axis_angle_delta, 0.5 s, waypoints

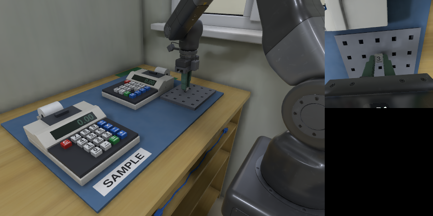R 504 -243 50, 0 0 -100, 4 -100 0, 19. Base. Camera 113 409 377, 54 -68 -50, -78 -62 1

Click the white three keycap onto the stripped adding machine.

position: 3.4 4.7 6.4; rotation: 0.00 0.00 -1.00 22.8; gripper: 0.0
base: 0.0 0.0 0.0
